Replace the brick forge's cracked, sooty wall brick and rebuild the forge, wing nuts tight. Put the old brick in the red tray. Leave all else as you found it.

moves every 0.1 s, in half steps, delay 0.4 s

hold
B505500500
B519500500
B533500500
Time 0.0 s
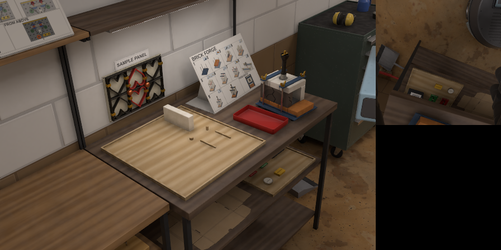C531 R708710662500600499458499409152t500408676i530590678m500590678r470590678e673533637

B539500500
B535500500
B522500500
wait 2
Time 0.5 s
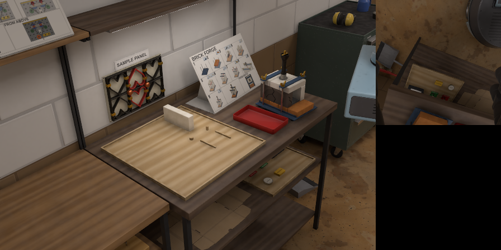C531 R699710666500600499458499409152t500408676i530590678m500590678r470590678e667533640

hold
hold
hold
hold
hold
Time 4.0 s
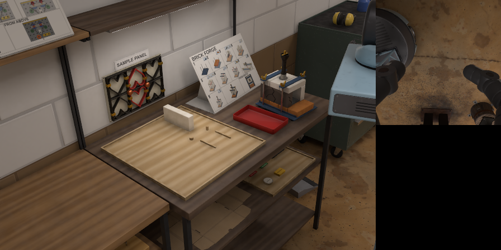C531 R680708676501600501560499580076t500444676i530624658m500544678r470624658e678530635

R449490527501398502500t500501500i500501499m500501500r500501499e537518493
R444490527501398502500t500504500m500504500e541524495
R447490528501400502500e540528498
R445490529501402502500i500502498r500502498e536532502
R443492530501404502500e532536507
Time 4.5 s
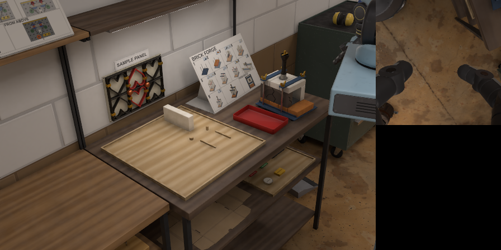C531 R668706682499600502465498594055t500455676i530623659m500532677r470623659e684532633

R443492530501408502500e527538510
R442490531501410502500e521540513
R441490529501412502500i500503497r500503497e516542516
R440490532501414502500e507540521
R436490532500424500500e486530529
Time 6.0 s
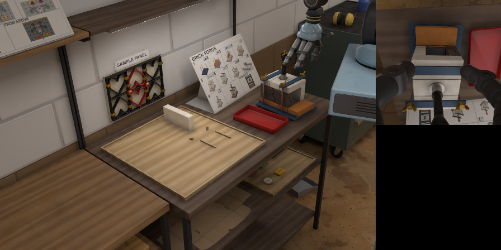C531 R621698707496600496424494435060t500457676i530622659m500540678r470622659e687553646

R496498500e498500501
hold
hold
hold
R491500512
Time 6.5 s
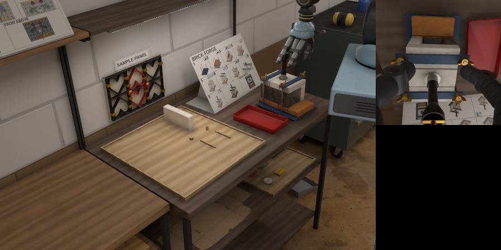C531 R615697710496600496424494435060t500457676i530622659m500540678r470622659e682555649

R478500526
R467502542
R459502553
R456502555
R456502553
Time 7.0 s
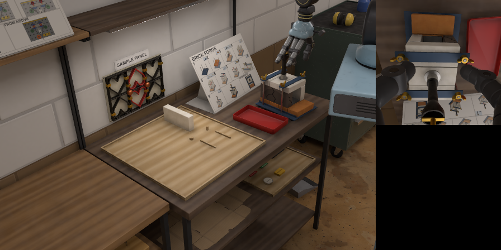C531 R613697712496600496424494435060t500457676i530622659m500540678r470622659e680557650

R467502542
R477500529e485522513
R489498513e497514506
Re498502501
hold
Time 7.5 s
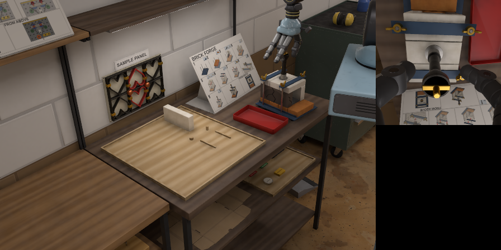C531 R602698726496600496424494435060t500457676i530622659m500540678r470622659e670564658

hold
R500500500
hold
Rt500504500i500502498m500497500r500502498
Rt500505500m500495500
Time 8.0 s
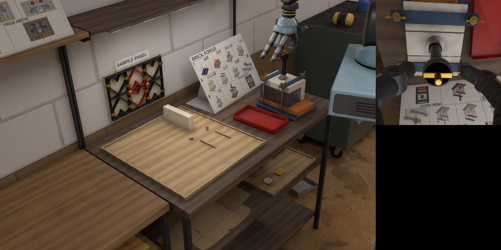C531 R600697728496600496424494435060t500457676i530622659m500540678r470622659e669566658

Rt500505500
Rt500505500i500503497m500496500r500503497
Rt500505500m500496500
Rt500505500m500496500
Rt500505500m500496500
Rt500505500m500496501
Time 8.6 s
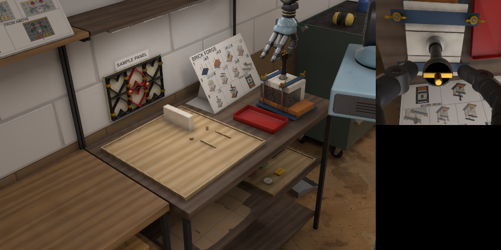C531 R600697728496600496424494435052t500461676i530621660m500536678r470621660e669566658

Rt500505500m500496501
Rt500505500m500495500
Rt500502500m500494500
Rt500504499m500494498
Rt500510497i500500499m500484495r500500499
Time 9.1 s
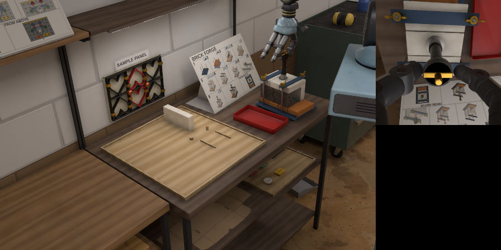C531 R600697728496600496424494435040t500467676i530621660m500531678r470621660e669566658

Rt500517494i500496503m500475490r500496503
R500492500t500518494i500493505m500474490r500493505
R500478500t500519494i500494504m500473490r500494504
R500464500i500496503r500496503
R499456498
R494452494i500501499r500501499
R483448491
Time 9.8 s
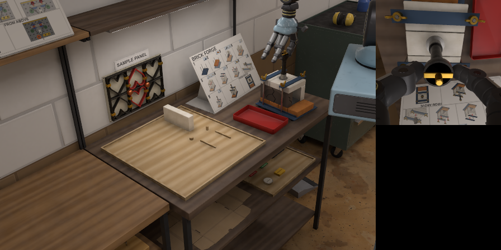C531 R600697728496600496424494435034t500470676i530613666m500527678r470613666e669566658

R463460480
R434484466498498501500e474488503
R415510456e463502512
R409524453500498500500e449504515
R408530451500496500500e443506517
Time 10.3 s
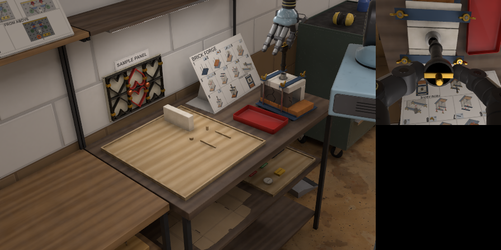C531 R599686727496600497424495435034t500470676i530606672m500527678r470606672e669558655

R408530449e440506516
R408532449500498500500e438512517
R408532451500498500500
R408530451501496502500
R408528451
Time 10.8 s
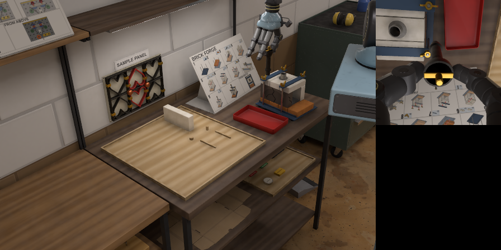C531 R577688716496600496426494433034t500470676i530603673m500527678r470603673e657557658

R409530450500498500500e431522512
R409530450500498500500
R408532451
R408530451501498502500
R407530450500496500500e428528502
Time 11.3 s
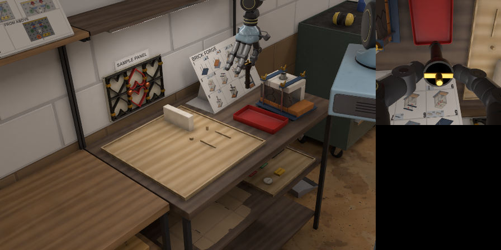C531 R552697702496600496427494432034t500470676i530603673m500527678r470603673e639560662

R409530450500496500500
R409530453
R408530451501498502500
R413530453
R426534459501498502500e436538493
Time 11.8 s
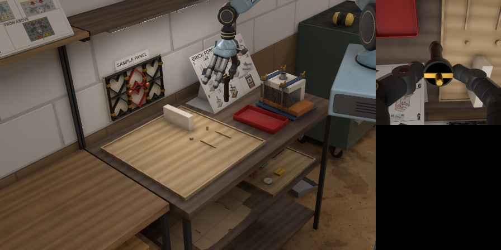C531 R527706689496600496429494430034t500470676i530603673m500527678r470603673e618567663

R446536471
R470534485
R487522494
R499508498500498500500
R502500499
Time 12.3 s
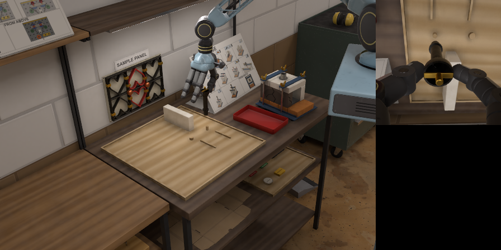C531 R503716676496600496430494429034t500470676i530603673m500527678r470603673e597576661

hold
hold
R511506503
R524516505
R532524507
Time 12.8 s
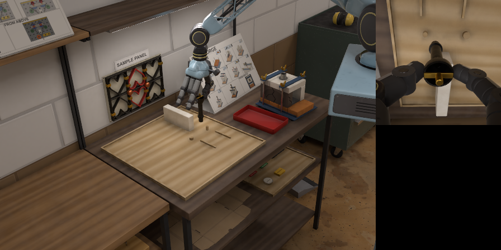C531 R499721674496600496431494428034t500470676i530603673m500527678r470603673e592581661

R530524508
R522522506
R510518501
R502514499
R500510500
R500506500
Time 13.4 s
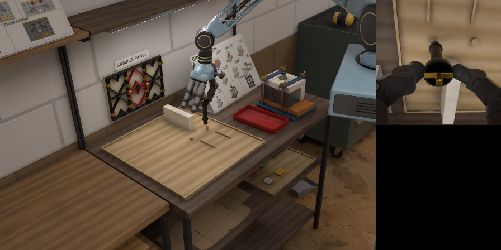C531 R505726676496600496431494428034t500470676i530603673m500527678r470603673e595582662

hold
hold
hold
hold
R500506500e504508502
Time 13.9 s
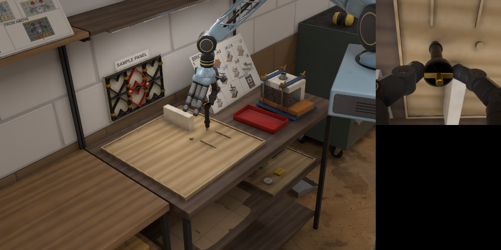C531 R506730676496600496431494428034t500470676i530603673m500527678r470603673e595585662

R500512500e505516504
R500516500e499516503
R500514500e496510500
hold
hold
hold
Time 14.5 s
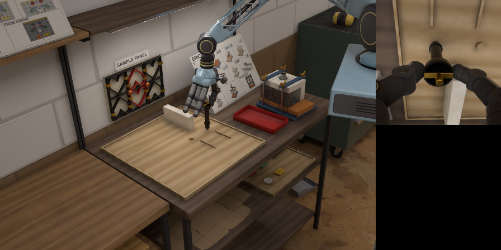C531 R506731676496600496431494428034t500470676i530603673m500527678r470603673e595587663

hold
R500500500t500516495m500479493
Rt500507500i500510494m500485497r500510494
Rt500482507i500508495m500511505r500508495
Rt500454506i500515490m500540506r500515490
Rt500445501i500517486m500553503r500517486
Rt500451494i500514489m500548497r500514489
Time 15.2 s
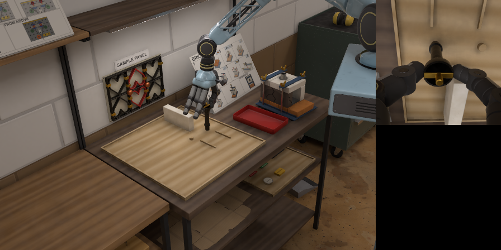C531 R506734676496600496431494428034t500470676i530603673m500527678r470603673e595588663

Rt500473493i500510492m500531493r500510492
Rt500486495i500508493r500508493
Rt500493498i500504496m500508497r500504496
hold
R501496497t500496499
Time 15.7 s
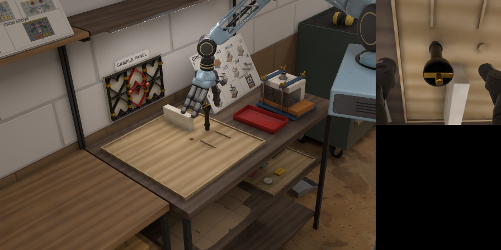C531 R506734676496600496431494428129t500422681i530618663m500575683r470618663e595588663

R502482499t500499499
R507466500
R530454504499502503500t500501500
R555448508500504504500
R583456512501504506500e583444508
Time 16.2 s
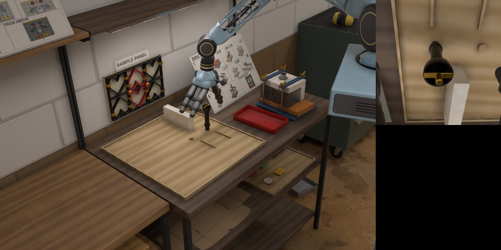C531 R506733676496600496431494428152t500407676i530625657m500590678r470625657e595588663

R597466513501504506500e596450507
R605476514500504507500
R606480513499504505500
R606480513499504505500
R606480513500504507500e602468493
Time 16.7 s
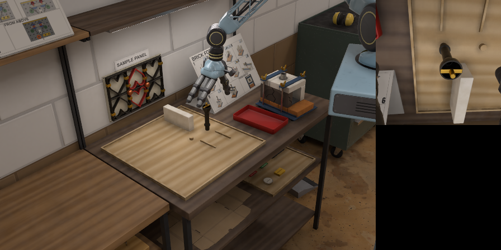C531 R517722677493600497430493429152t500407676i530625657m500590678r470625656e607575664

R606480513501504506500e604472489
R606480513501504506500
R604480512500504507500
R604482512499504505500
R595482513500504504500e596486475
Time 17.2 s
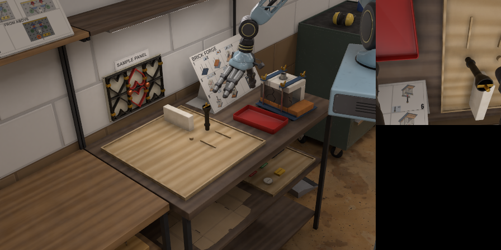C531 R546716681486599498428488432152t500407676i530625657m500590678r470625656e633563663

R582486511500504504500e586492476
R561490506
R542492506499502503500
R520496502
hold
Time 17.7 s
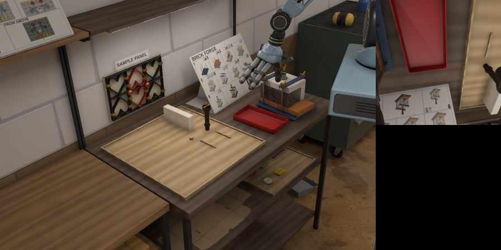C531 R574710685480598499426485435152t500407676i530625657m500590678r470625657e660557657

hold
hold
R499518503
R499536503
R498544501
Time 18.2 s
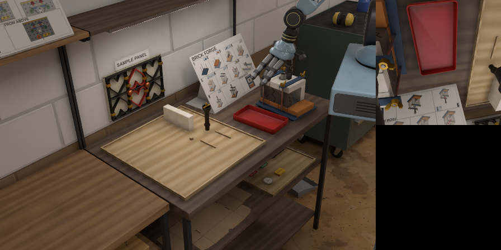C531 R584709686478597499425483436152t500407676i530625657m500590678r470625657e671556654

R500540500
R500522500
hold
hold
hold
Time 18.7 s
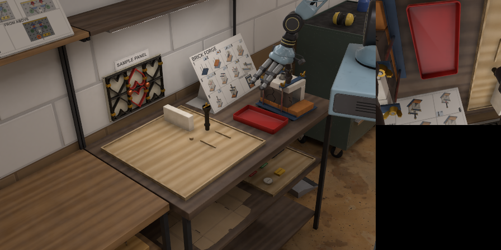C531 R583715686478598499425482436152t500407676i530625657m500590678r470625656e668560656

hold
R501500511
R502500524e513518502
R498500533e514524504
R491500537
R477498532
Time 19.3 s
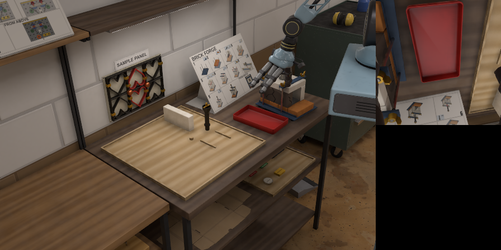C531 R583718687478598499425483436152t500407676i530625657m500590678r470625656e667561657

R466498524
R460498511
R459500496
R462500482
R471498470t500503501e476488502
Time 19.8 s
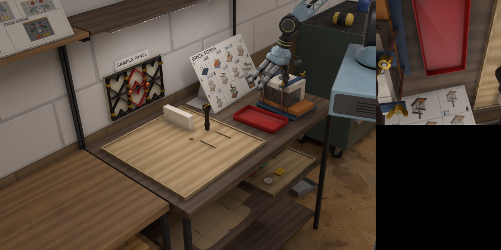C531 R580718695478598499425483437152t500406675i530625657m500590678r470625656e667567659

R488498459e485482497
R506500455t500503501e494478494
R524500461t500503501e508478491
R535500473e521482488
R541500488t500501500e528492489
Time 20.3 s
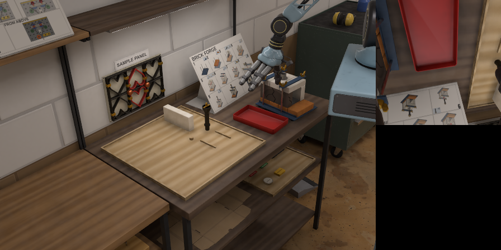C531 R572718691478598499425483436152t500407675i530625657m500590678r470625656e660565660

R541498504t500498500e533500490
R533498521t500497499e534510495
R522500531t500495499e529516498
R510500538t500494497e517520502
R496500541t500493497e506520506
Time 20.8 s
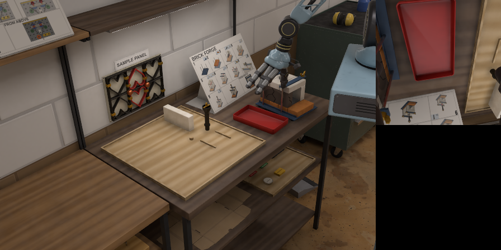C531 R580718685478598500426483435152t500411677i530625657m500590678r470625656e663561658

R480498537t500495497e492518509
R468500528e479516512
R461500513e472510511
R459498501e471502510
R460498486t500502501e467494507
